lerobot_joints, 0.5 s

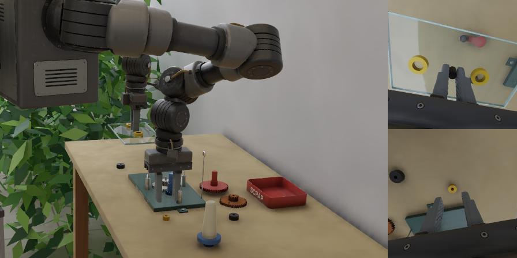R joints 84 16 -124 126 -63 -26 120, 333 -154 64, 0 0 -100, -97 24 0, 32. L joints 95 38 -125 101 -58 -2 -43, 499 313 109, 0 0 -100, -25 -97 0, 13. Torso joints 843. Base. Camera -437 -1348 627, 56 79 -26, 82 -56 5
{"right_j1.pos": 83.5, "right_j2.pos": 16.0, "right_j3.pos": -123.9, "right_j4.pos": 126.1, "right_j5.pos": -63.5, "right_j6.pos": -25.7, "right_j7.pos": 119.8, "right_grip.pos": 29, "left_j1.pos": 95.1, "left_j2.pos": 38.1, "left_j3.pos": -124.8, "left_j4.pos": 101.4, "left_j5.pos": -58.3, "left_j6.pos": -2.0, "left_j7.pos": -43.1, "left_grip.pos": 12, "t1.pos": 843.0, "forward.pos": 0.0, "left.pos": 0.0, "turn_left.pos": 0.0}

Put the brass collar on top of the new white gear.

{"right_j1.pos": 79.1, "right_j2.pos": 16.2, "right_j3.pos": -126.2, "right_j4.pos": 120.8, "right_j5.pos": -59.9, "right_j6.pos": -28.6, "right_j7.pos": 114.2, "right_grip.pos": 29, "left_j1.pos": 95.1, "left_j2.pos": 38.1, "left_j3.pos": -124.8, "left_j4.pos": 101.5, "left_j5.pos": -58.3, "left_j6.pos": -2.0, "left_j7.pos": -43.0, "left_grip.pos": 0, "t1.pos": 843.4, "forward.pos": -0.1, "left.pos": 0.0, "turn_left.pos": 0.0}
